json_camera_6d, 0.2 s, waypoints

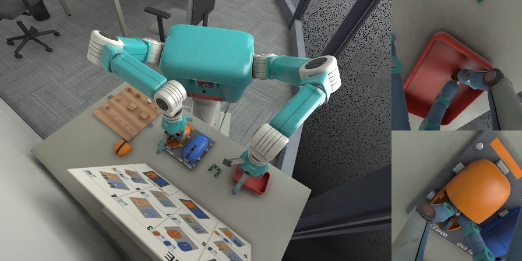R -74 20 709, -2 53 85, 79 53 -31, 3, tips 0 -7 123, 90 0 113, 0 9 123, -89 0 115. L 175 140 649, -1 53 85, -79 -52 31, 5, tips 0 11 122, 89 0 115, 0 -7 121, -89 0 115. Base. Camera 644, 2 -53 -84
{"right": {"position": [-0.074, 0.020, 0.709], "rotation": [0.615, -0.661, 0.431, 0.788, 0.529, -0.314], "gripper": 0.003, "thumb": [0.000, -0.007, 0.123], "index": [0.090, 0.000, 0.113], "middle": [0.000, 0.009, 0.123], "ring": [-0.089, 0.000, 0.115]}, "left": {"position": [0.175, 0.140, 0.649], "rotation": [-0.607, 0.671, -0.426, -0.795, -0.521, 0.311], "gripper": 0.005, "thumb": [0.000, 0.011, 0.122], "index": [0.089, 0.000, 0.115], "middle": [0.000, -0.007, 0.121], "ring": [-0.089, 0.000, 0.115]}, "base": [0.000, 0.000, 0.000]}

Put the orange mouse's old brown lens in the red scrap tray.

{"right": {"position": [-0.074, 0.022, 0.711], "rotation": [0.606, -0.667, 0.433, 0.795, 0.524, -0.305], "gripper": 0.000, "thumb": [0.000, -0.005, 0.122], "index": [0.090, 0.000, 0.114], "middle": [0.000, 0.005, 0.121], "ring": [-0.092, 0.000, 0.111]}, "left": {"position": [0.175, 0.140, 0.649], "rotation": [-0.607, 0.671, -0.427, -0.795, -0.520, 0.312], "gripper": 0.005, "thumb": [0.000, 0.012, 0.123], "index": [0.093, 0.000, 0.111], "middle": [0.000, -0.007, 0.121], "ring": [-0.093, 0.000, 0.111]}, "base": [-0.001, 0.000, 0.000]}
